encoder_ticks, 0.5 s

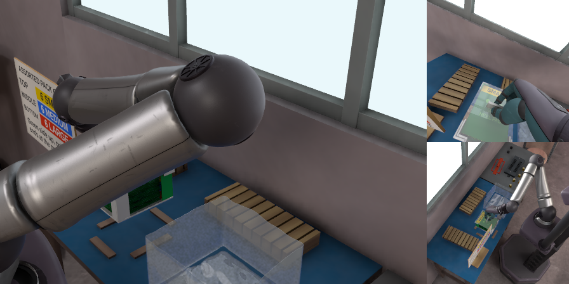R joints 29 59 95 135 -108 66 116, 355 269 180, -1 28 -96, 99 16 3, 0, tips 16 39 124, 16 55 125, 7 45 63, -10 43 56, -22 42 51. Torso joints 685. Base. Camera 70 -586 707, 43 77 -48, 87 -49 1
2377,2717,3128,3584,815,2803,3367,0,16,39,124,16,55,125,7,45,63,-10,43,56,-22,42,51,685,0,0,2048

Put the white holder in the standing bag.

2662,2773,3340,3581,987,2809,3089,0,18,49,121,18,45,122,7,45,63,-10,43,56,-21,41,51,684,0,0,2048
